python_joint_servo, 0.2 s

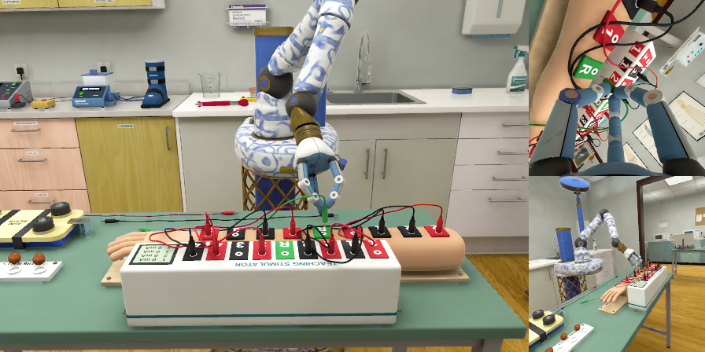R joints -49 41 -46 129 -31 -36 49, 594 87 959, 75 13 -65, 64 11 76, 6, tips 0 -19 147, 7 0 142, -7 0 142. Torso joints 580. Base. Camera 1356 -24 1297, -94 -1 -34, -1 100 -2
arm.servo_j([-0.853, 0.712, -0.811, 2.247, -0.541, -0.634, 0.847])
arm.gripper.move(0.006)
arm.move_thumb(0.000, -0.019, 0.147)
arm.move_index(0.007, 0.000, 0.142)
arm.move_middle(-0.007, 0.000, 0.142)
torso.move(0.580)
base.move(0.000, 0.000, 0.000)

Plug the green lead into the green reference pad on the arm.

arm.gripper.move(0.000)
arm.move_index(-0.003, -0.001, 0.137)
arm.move_middle(0.003, 0.000, 0.137)
